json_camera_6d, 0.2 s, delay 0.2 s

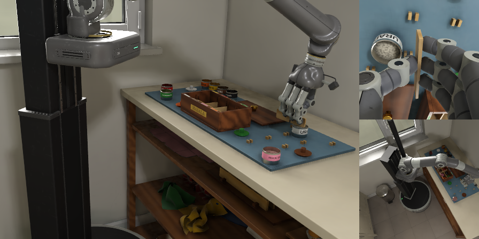R 382 -17 1337, -21 90 38, -80 6 -60, 0, tips 0 -12 175, 30 9 177, 0 9 178, -30 10 177. Base. Camera 516, 4 -94 -33
{"arm": {"position": [0.382, -0.017, 1.337], "rotation": [0.562, 0.430, -0.707, -0.800, 0.064, -0.597], "gripper": 0.000, "thumb": [0.000, -0.012, 0.175], "index": [0.030, 0.009, 0.177], "middle": [0.000, 0.009, 0.178], "ring": [-0.030, 0.010, 0.177]}, "base": [0.000, 0.000, 0.000]}

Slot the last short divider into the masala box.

{"arm": {"position": [0.301, -0.069, 1.380], "rotation": [0.921, 0.251, -0.299, -0.350, 0.190, -0.918], "gripper": 0.000, "thumb": [0.000, 0.016, 0.159], "index": [0.030, -0.004, 0.171], "middle": [0.000, -0.008, 0.170], "ring": [-0.030, -0.006, 0.171]}, "base": [0.000, 0.000, 0.000]}
